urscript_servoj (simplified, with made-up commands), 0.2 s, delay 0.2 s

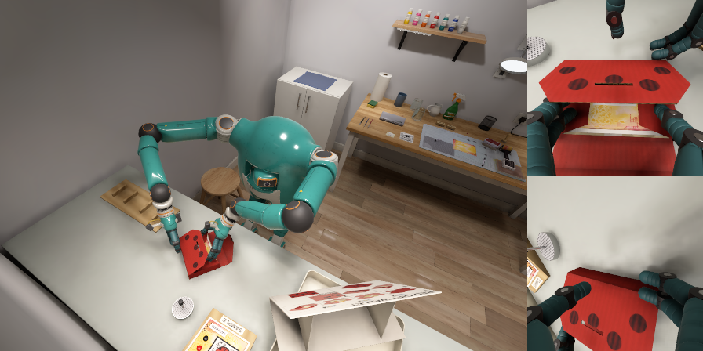R joints 89 72 -78 109 -93 48 -1, 529 -155 56, 26 39 -88, -46 -75 -47, 58, tips 0 -38 137, 12 37 138, -12 37 138. L joints 117 34 -109 119 -147 57 11, 463 -67 44, 55 -36 -75, -59 -81 -5, 103, tips 0 61 146, 12 -60 146, -12 -60 147. Torso joints 433. Base. Camera 857 366 981, -66 -32 -68, -50 86 7
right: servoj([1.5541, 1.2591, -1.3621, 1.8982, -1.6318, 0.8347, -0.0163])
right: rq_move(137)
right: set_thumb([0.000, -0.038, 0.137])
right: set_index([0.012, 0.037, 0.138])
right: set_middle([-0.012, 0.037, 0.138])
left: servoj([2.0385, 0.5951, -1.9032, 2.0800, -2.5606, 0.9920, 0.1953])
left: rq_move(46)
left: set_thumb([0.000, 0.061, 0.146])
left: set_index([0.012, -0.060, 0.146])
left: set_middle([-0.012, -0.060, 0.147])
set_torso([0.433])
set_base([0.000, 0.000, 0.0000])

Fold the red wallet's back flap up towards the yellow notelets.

right: servoj([1.5707, 1.2460, -1.3673, 1.9181, -1.6352, 0.8695, 0.0039])
right: set_thumb([0.000, -0.039, 0.137])
right: set_index([0.012, 0.038, 0.138])
right: set_middle([-0.012, 0.036, 0.139])
left: servoj([2.0462, 0.6039, -1.8984, 2.1236, -2.5424, 1.0404, 0.2150])
left: rq_move(41)
left: set_thumb([0.000, 0.063, 0.147])
left: set_index([0.012, -0.063, 0.146])
left: set_middle([-0.012, -0.060, 0.148])
